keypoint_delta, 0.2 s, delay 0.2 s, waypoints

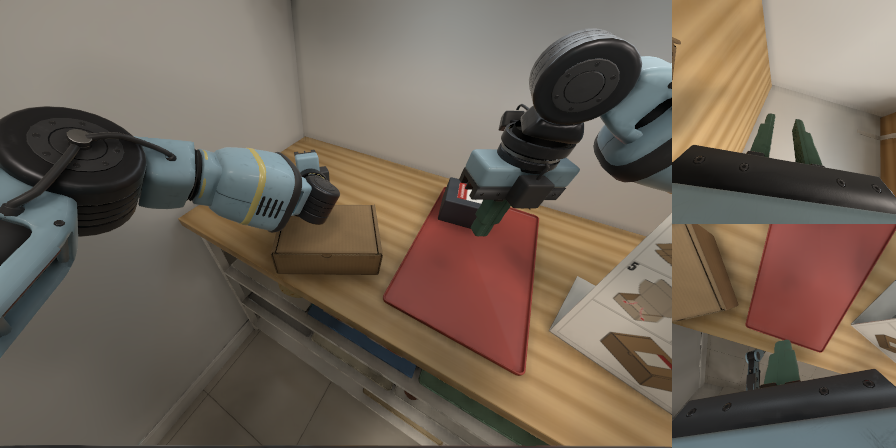R 228 275 269, -2 100 1, 100 2 1, 0. L -83 338 558, -22 20 95, -6 -98 19, 26. Base. Head 0 45. Camera 494, 0 71 71, 100 0 0

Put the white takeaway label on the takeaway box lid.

R500500501495499498504499499 L500498500500504501500504499 B499498492 E498500
